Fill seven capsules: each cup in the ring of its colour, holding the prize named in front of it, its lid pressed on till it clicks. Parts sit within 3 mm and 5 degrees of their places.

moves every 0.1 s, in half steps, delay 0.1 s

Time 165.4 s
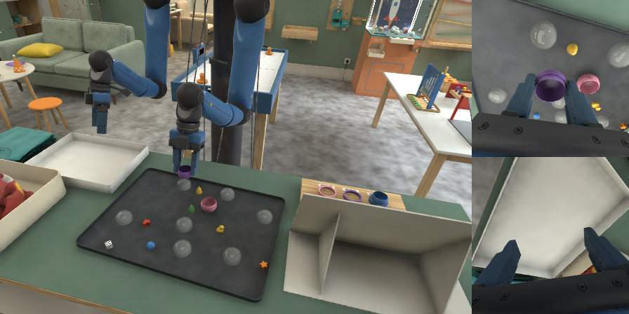C534 R384627477488595471554482418094e417615555 L470634427493597479597502477045e508616501

L608500498
L608500496
L608500496500500496500
L608502496
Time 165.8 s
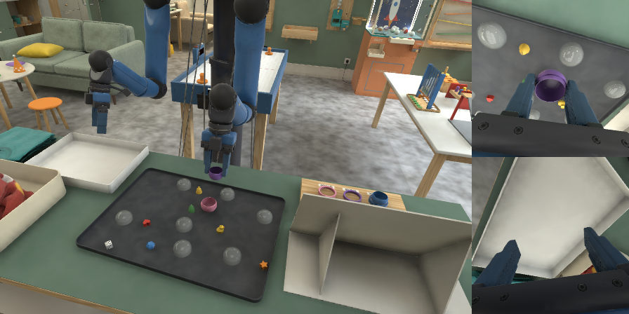C534 R384627477488595471554482418094e417615555 L494634427494597478597501477045e513616507

L608502496498500496500
L608500496
L608500496498500496500
L608500496496500496500
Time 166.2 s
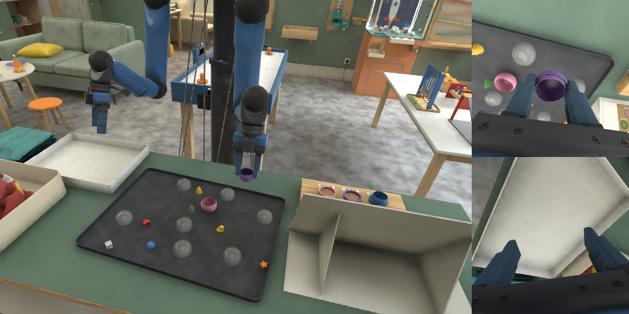C534 R384627477488595471554482418094e417615555 L517634426495597477597499477045e514617508

L610502494496498494500
L608502494
L608500496500500496500
L610500496502500496500
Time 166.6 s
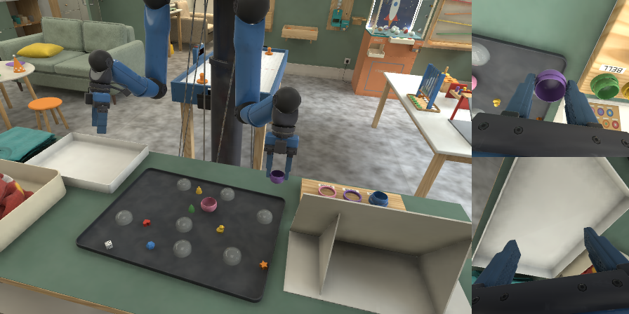C534 R384627477488595471554482418094e417615555 L541634425498597475597497478045e517616505

L610500496
L610500496500500496500
L608502496500500496500
L608502494502500498500
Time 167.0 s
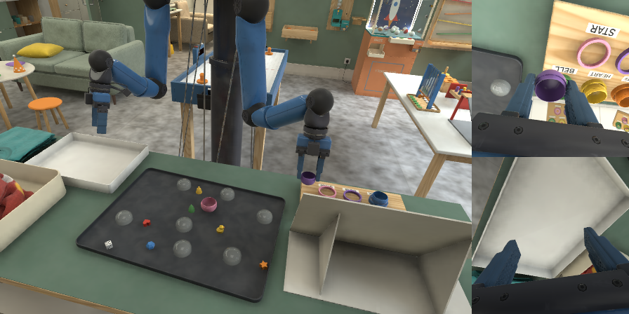C534 R384627477488595471554482418094e417615555 L565634425499597476597495477045e525615496

L608502494504500500500
L604506496506498500500
L598508497506498500500
L576510498506500502500
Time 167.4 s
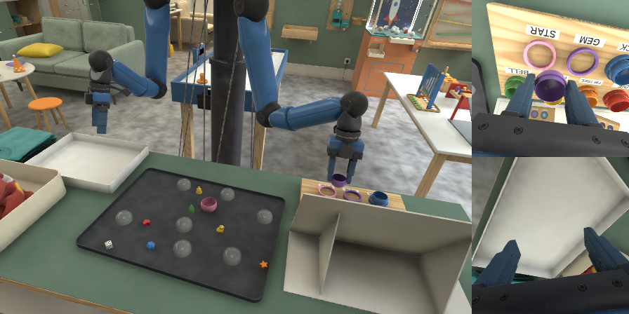C534 R384627477488595471554482418094e417615555 L588635424499598479597496477045e537610488

L550512499506500504500
L524508499
L506502498502500500500
hold
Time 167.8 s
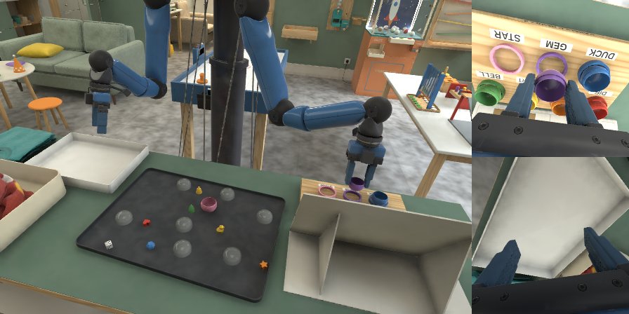C534 R384627477488595471554482418094e417615555 L600637424496598482597500477045e545606484

hold
L500520500
L500542500
L500546500
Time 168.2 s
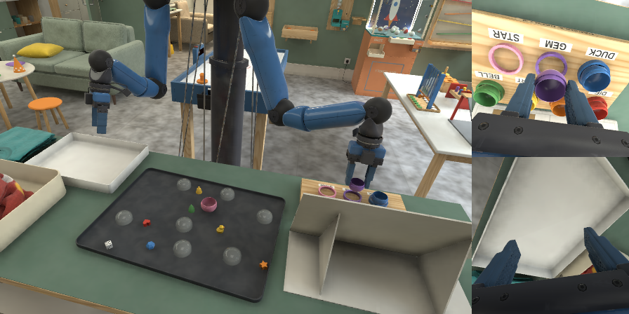C534 R384627477488595471554482418094e417615555 L599639423496598483597500477045e545606484

L500536500500500500512
L500520500
hold
hold
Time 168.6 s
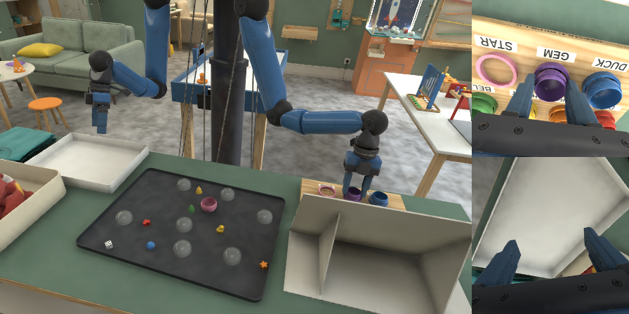C534 R384627477488595471554482418094e417615555 L600647423496598483597500477045e544607485

hold
hold
hold
hold
L500478500
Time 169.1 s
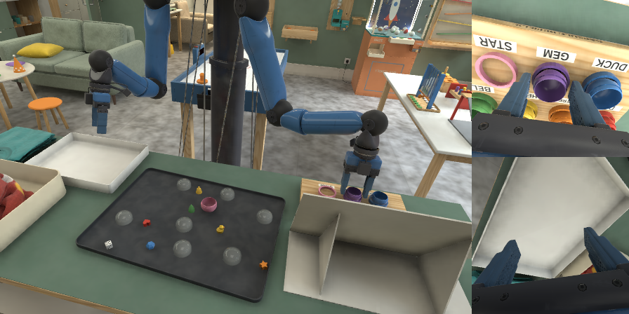C534 R384627477488595471554482418094e417615555 L600647423496598483597500477057e544607485

L496458500
L474454499498500498500
L446464495496502498503
L418476493496504498500
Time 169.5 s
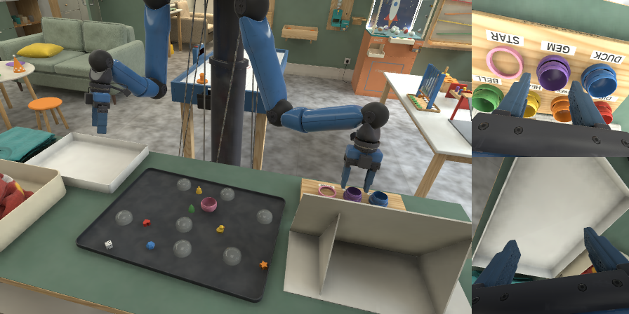C534 R384627477488595471554482418094e417615555 L597640423497598483597499477057e543607485

L400484490496504498500
L394490490496504498500
L394494490496504500500
L394498490498506502500
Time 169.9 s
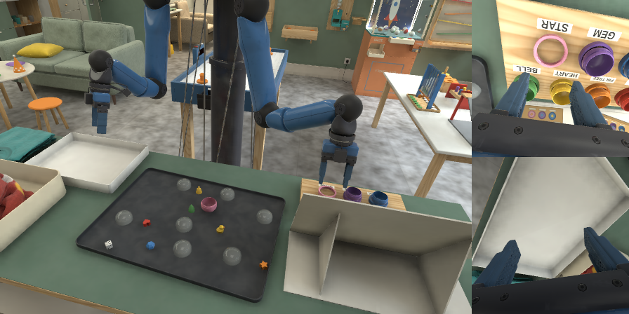C534 R384627477488595471554482418094e417615555 L577636421499598480597496474060e532612489

L394500490500506502500
L394500490500504502500
L394500488500504502500
L392500488500506504500
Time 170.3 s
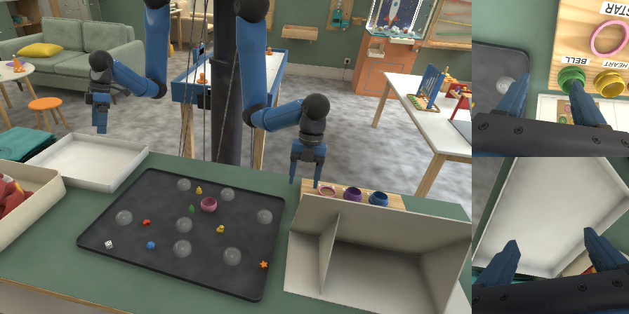C534 R384627477488595471554482418094e417615555 L554636419498598479596496471060e523615495

L392500490500506504500
L394500490500506502500
L394502488502506502500
L392502488502506504500
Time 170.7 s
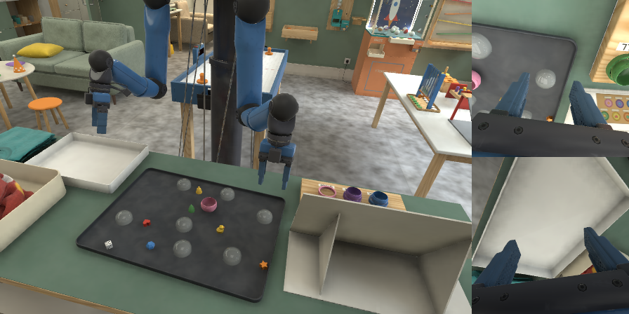C534 R384627477488595471554482418094e417615555 L531636416496598479594497467060e517615498

L392502488504504504500
L394506488504504502500
L394512488502506502500
L398520488
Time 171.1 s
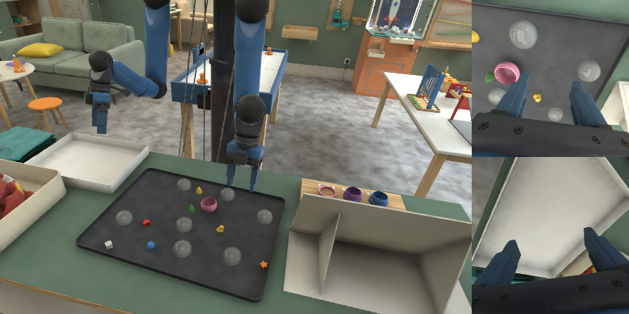C534 R384627477488595471554482418094e417615555 L507636414494598482593499464060e513615496

L410526491502504500500
L436530492
L464530496502502502500
L486520497
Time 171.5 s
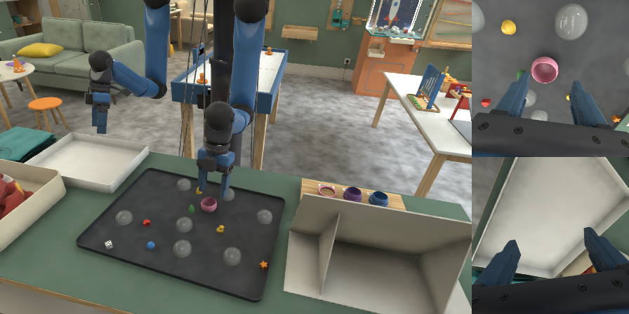C534 R384627477488595471554482418094e417615555 L488642412494598483592499461060e510615494

hold
L500500500500500500500
hold
L500502500
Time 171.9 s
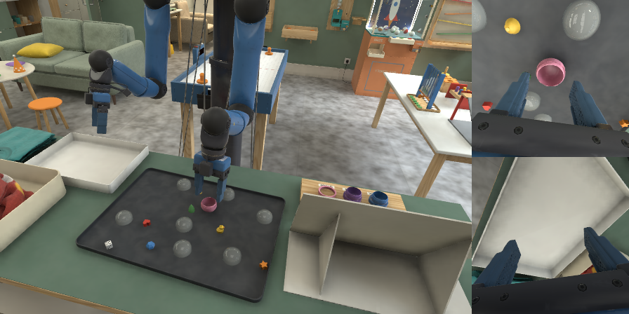C534 R384627477488595471554482418094e417615555 L487644412493598484592500461060e509615494

L500518500
L500536500
L500538500
L500532502
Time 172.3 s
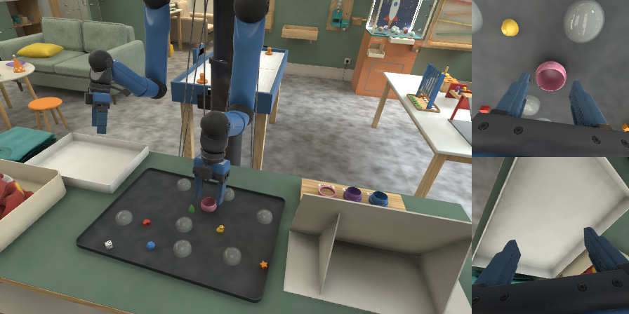C534 R384627477488595471554482418094e417615555 L487648411493598484592500461060e510615495

L500518500
hold
L500498500
L500498500500500500475
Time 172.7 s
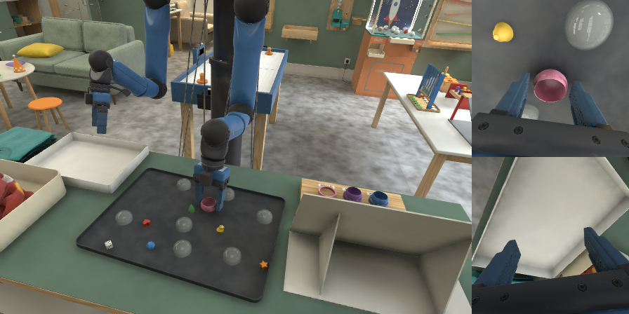C534 R384627477488595471554482418094e417615555 L487653412493598484592500461060e510615496

hold
hold
hold
hold
hold
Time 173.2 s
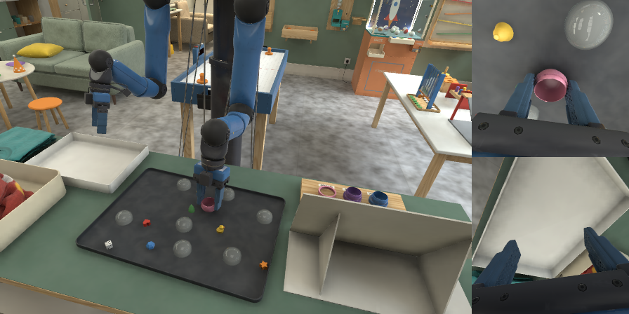C534 R384627477488595471554482418094e417615555 L487653412493598484592500461046e510615496

hold
hold
L502476502
L510452503
L534438506498494500500
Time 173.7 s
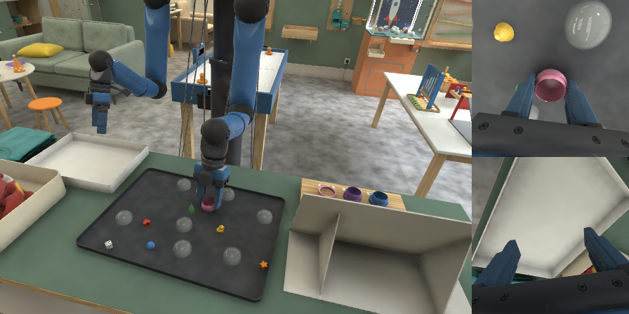C534 R384627477488595471554482418094e417615555 L487651412493598484592500461044e510615496

L562436509496488502500
L585448515496486502500
L599464518496484500500
L605478518496484498500
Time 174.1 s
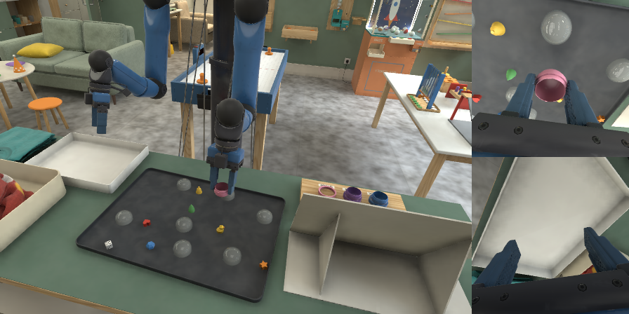C534 R384627477488595471554482418094e417615555 L499638414493598480595500467044e512615496

L605486518498482498500
L607494518500482498500
L609498518500482498500
L609500518500480498500
